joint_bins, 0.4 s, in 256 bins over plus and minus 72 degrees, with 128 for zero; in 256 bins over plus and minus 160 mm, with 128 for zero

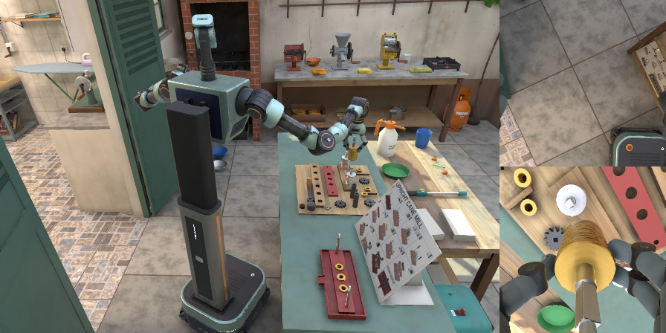R joints 28 45 78 41 -108 -95, 506 -538 229, 1 -1 -100, 7 100 -1, 39, tips 0 -28 145, 12 28 146, -12 28 146. L joints 13 63 102 -119 83 -79, 543 488 310, 44 0 -90, 0 -100 0, 126, tips 0 75 145, 12 -74 147, -12 -74 147. Torso joints 880. Base. Camera -1060 -906 1100, 71 46 -53, 52 -85 -4

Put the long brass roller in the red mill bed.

125 132 130 132 129 125 48 128 128 128 128 128 128 128 128 128 128 127 128 128 128 128 255 128 128 128 128 128 128 128 128 128 128 128 128 128
